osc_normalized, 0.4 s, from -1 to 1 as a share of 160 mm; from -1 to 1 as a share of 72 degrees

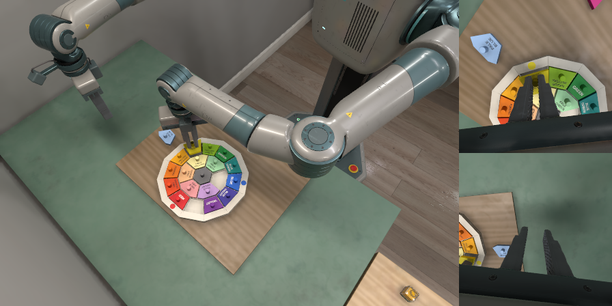R 787 -280 158, 0 0 -100, -4 -100 0, 29. L 624 -87 61, 0 0 -100, -89 46 0, 11. Base. Camera 796 368 808, -28 -41 -87, -80 61 -3

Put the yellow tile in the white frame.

[0.000, 0.000, 0.000, 0.000, 0.000, 0.000, 0.54, 0.001, 0.001, -0.042, 0.000, 0.000, 0.000, 0.99, 0.000, 0.000, 0.000]
